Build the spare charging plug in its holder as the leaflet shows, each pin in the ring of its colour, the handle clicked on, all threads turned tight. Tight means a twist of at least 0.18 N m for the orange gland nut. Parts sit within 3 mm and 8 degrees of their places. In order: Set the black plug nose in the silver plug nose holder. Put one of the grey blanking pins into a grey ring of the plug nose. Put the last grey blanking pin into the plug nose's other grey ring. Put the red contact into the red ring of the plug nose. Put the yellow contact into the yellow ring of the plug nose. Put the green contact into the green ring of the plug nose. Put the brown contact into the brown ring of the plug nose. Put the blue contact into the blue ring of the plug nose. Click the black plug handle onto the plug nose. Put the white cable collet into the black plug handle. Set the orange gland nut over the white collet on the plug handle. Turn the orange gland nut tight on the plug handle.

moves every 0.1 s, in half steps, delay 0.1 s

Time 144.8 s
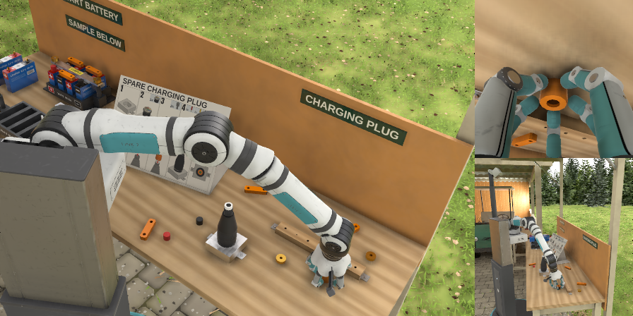C541 R581802469509597524451483586034t500476647i524492647m515520647r485521646l475492646e494682468

Rt500505500i495501500m497496500l504502500
Rt500500499i495501500m499500500r499500500l504502500
Ri500500499m500500499r500500499l502500500
Rt500510496i489503494m493489494r508489494l510503495
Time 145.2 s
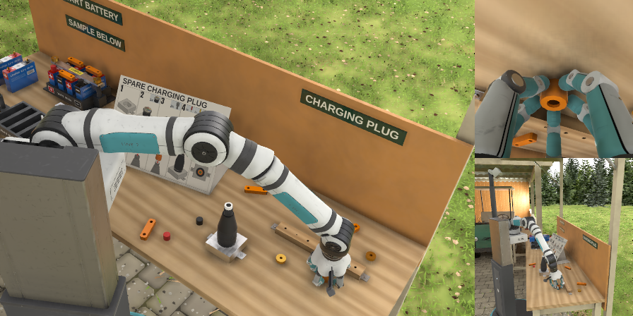C541 R581802469509597524451483586033t500477647i522493647m514520647r484521647l477493647e494682468

Rt500518492i478507487m486480487r515480487l521506488
Rt500523488i471509481m482475481r518475482l528509481
Rt500522487l527509482
R499490501
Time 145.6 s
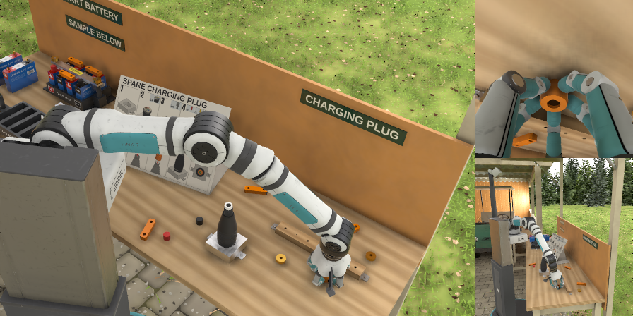C541 R581802469509597524451483586028t500479647i520494646m513518646r486519646l480493646e494682468

R497474503l526509483
R486456506
R466442512500498500500
R444436520500494500500
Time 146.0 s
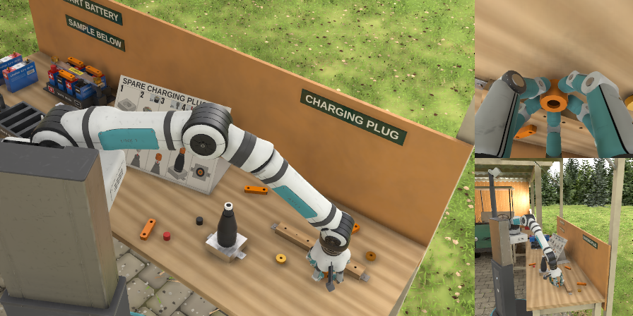C541 R577794470509597524451483585028t500479646i520494646m513518646r486519646l480493646e491672468

R425434528500492500500
R414434531500490500500
R413434532499490501500
R416432532499490501500t500522487i472507482
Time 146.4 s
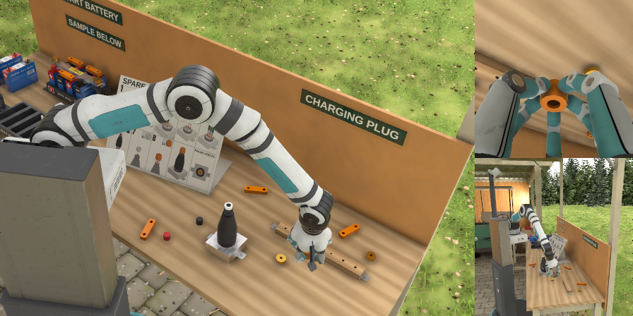C541 R560780476508597524445484582028t500480646i520494646m513518646r486519646l480493646e482650471

R416430532501488501500
R417430531501488501500l525510484
R417430531500490503500
R416432532500490503500
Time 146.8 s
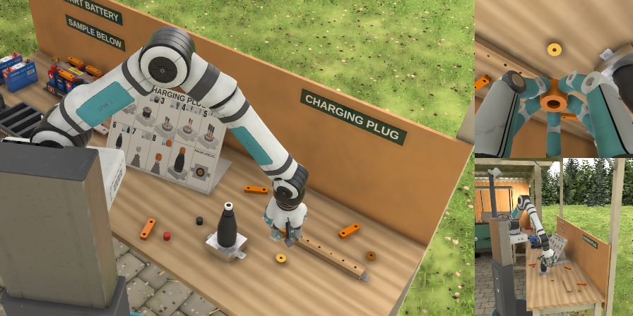C541 R545768482506597525440484578028t500480646i520494646m513518646r486519646l479493646e472636474

R411438534501488501500
R407446535501488501500
R403458536500490503500
R407474535500490503500
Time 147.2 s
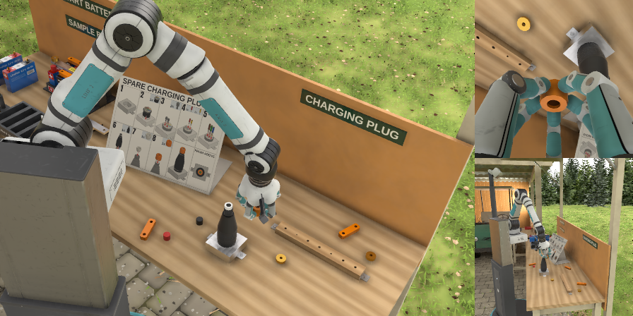C541 R525755489504597526434483573028t500480646i520494646m513518646r486519646l479493646e455622478

R417490531
R437502522500496500500
R462510513t500523486i472506482
R483510506
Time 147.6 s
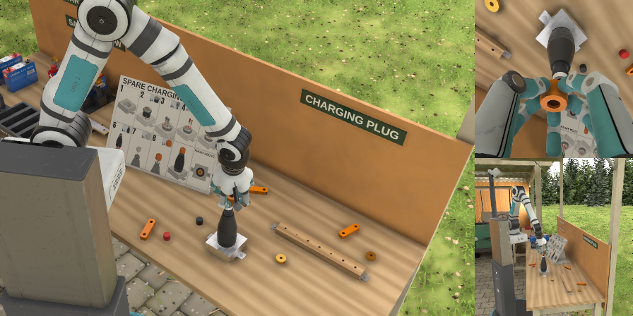C541 R509754495503597525431484570028t500480646i520494646m513518646r486519646l479493646e443615481

hold
hold
hold
hold
R499504501494500500500
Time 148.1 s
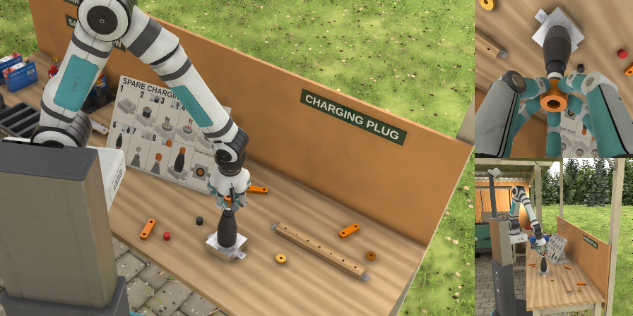C541 R508755495502597526431483570028t500480646i520494646m513518646r486519646l479493646e443615481

R500508503487500499500
R501512504490500499500
R500514503
R500520500
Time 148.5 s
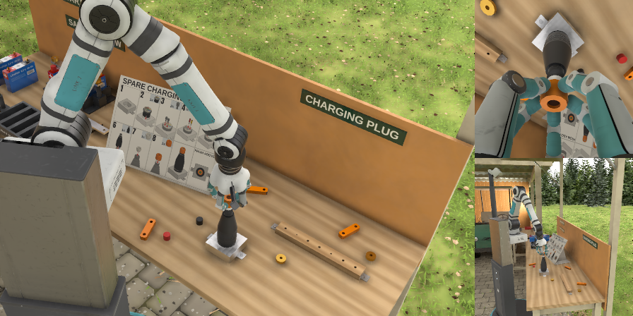C541 R508757495503598520431488571028t500480646i520494646m513518646r486519646l479494646e445615483

R497522500
R497518500
R499510501
hold
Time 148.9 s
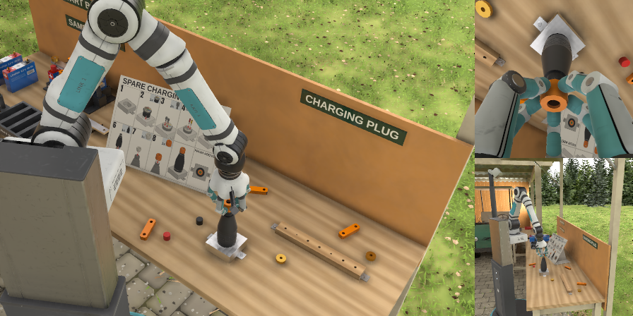C541 R508761495503598520431488571028t500480646i520494646m513518646r486519646l479494646e448617483

hold
hold
hold
Rt500523485i472505483m482476481l524509485
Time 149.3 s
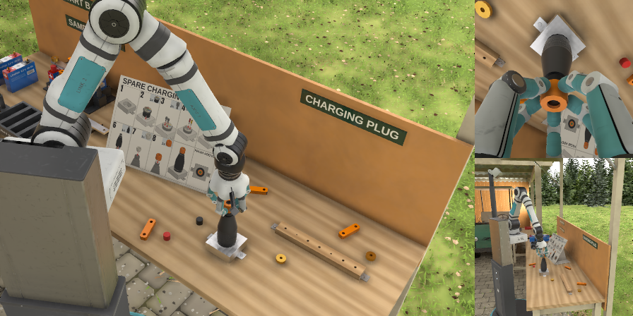C541 R508761495503598520431488571028t500480646i520494646m513518646r486519646l479494646e448617483

hold
hold
hold
hold
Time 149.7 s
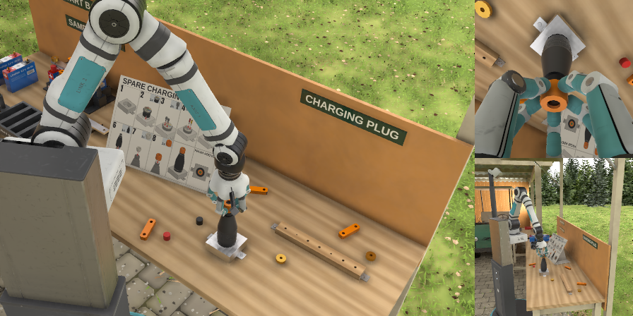C541 R508761495503598520431488571027t500480646i520494646m513518646r486519646l479494646e448617483

hold
hold
hold
hold
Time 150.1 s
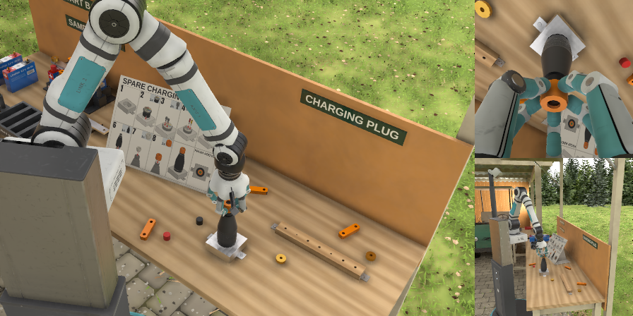C541 R508761495503598520431488571027t500480646i520494646m513518646r486519646l479494646e448617483

Rt500522486i474506484m483477482r516477484l523509486
Rt500511494i486503493m491488493r508488493l512504494
Rt500499500i499500500m500499500r500499500l501500500
Ri501500500m500501500r500501500l499500500
